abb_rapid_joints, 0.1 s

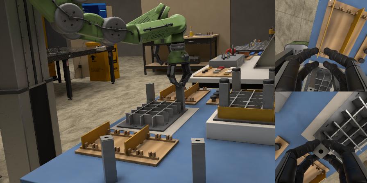R joints -41 39 22 35 140 119 -29, 518 184 126, 0 0 -100, -86 -50 0, 3, tips 20 -9 145, 18 10 146, -18 7 145, -18 -9 145. L joints 33 -17 80 52 116 152 -97, 425 425 195, 0 0 -100, 100 0 0, 10, tips 19 13 147, 18 -13 146, -18 -12 146, -18 13 147. Torso joints 796. Base. Camera 625 -1120 385, -22 95 -21, 98 21 -7
T_ROB_R: MoveAbsJ [-41.1,39.2,22.0,35.3,139.6,118.9,-29.4], vmax, fine, tool0;
T_ROB_R: g_MoveTo 3.4;
T_ROB_R: Set_thumb [19.8,-9.5,144.5];
T_ROB_R: Set_index [18.4,9.9,145.7];
T_ROB_R: Set_middle [-18.4,7.5,145.1];
T_ROB_R: Set_ring [-18.4,-8.9,145.4];
T_ROB_L: MoveAbsJ [33.3,-16.9,79.9,51.5,116.1,152.3,-97.1], vmax, fine, tool0;
T_ROB_L: g_MoveTo 9.7;
T_ROB_L: Set_thumb [18.6,12.8,146.6];
T_ROB_L: Set_index [18.4,-12.9,146.5];
T_ROB_L: Set_middle [-18.4,-12.3,146.2];
T_ROB_L: Set_ring [-18.4,12.7,146.7];
Set_torso [796.3];
Set_base [0.0,0.0,0.0];

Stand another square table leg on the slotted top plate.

T_ROB_R: MoveAbsJ [-41.0,38.8,22.5,35.6,139.4,119.4,-29.7], vmax, fine, tool0;
T_ROB_R: g_MoveTo 0.0;
T_ROB_R: Set_thumb [18.0,18.6,126.5];
T_ROB_R: Set_index [19.4,-34.1,111.7];
T_ROB_R: Set_middle [-17.4,-33.5,113.0];
T_ROB_R: Set_ring [-17.4,34.0,111.4];
T_ROB_L: g_MoveTo 9.9;
T_ROB_L: Set_thumb [18.6,12.1,146.4];
T_ROB_L: Set_index [18.4,-12.7,146.6];
T_ROB_L: Set_middle [-18.4,-11.7,146.0];
T_ROB_L: Set_ring [-18.4,12.2,146.7];
